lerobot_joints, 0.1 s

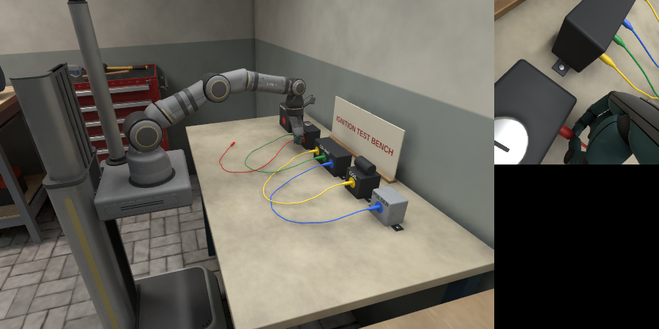R joints -14 61 -6 43 -2 78 113, 617 112 34, 10 48 -87, -16 -86 -49, 0, tips 12 33 91, 16 44 92, 6 38 53. Torso joints 493. Base. Camera 153 -922 535, 21 85 -47, 97 -26 -3
{"j1.pos": -14.3, "j2.pos": 61.2, "j3.pos": -6.1, "j4.pos": 42.9, "j5.pos": -2.1, "j6.pos": 78.3, "j7.pos": 112.8, "grip.pos": 0, "thumb_x.pos": 11.7, "thumb_y.pos": 32.6, "thumb_z.pos": 90.7, "index_x.pos": 15.9, "index_y.pos": 44.2, "index_z.pos": 91.9, "middle_x.pos": 5.6, "middle_y.pos": 37.6, "middle_z.pos": 52.9, "t1.pos": 493.2, "forward.pos": 0.0, "left.pos": 0.0, "turn_left.pos": 0.0}

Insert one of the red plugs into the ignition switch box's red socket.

{"j1.pos": -14.5, "j2.pos": 60.2, "j3.pos": -6.1, "j4.pos": 44.6, "j5.pos": -2.2, "j6.pos": 77.4, "j7.pos": 112.8, "grip.pos": 0, "thumb_x.pos": 16.7, "thumb_y.pos": 47.6, "thumb_z.pos": 80.7, "index_x.pos": 18.9, "index_y.pos": 30.2, "index_z.pos": 80.9, "middle_x.pos": 5.6, "middle_y.pos": 37.6, "middle_z.pos": 54.9, "t1.pos": 493.2, "forward.pos": -0.2, "left.pos": -0.2, "turn_left.pos": 0.0}
